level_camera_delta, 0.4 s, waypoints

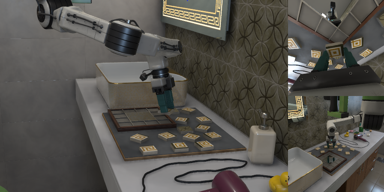R 103 455 1454, 23 97 -12, 47 0 88, 49. Base. Camera 1349, 1 27 96, 100 -3 0

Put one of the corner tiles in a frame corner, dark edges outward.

R380506587500451500490
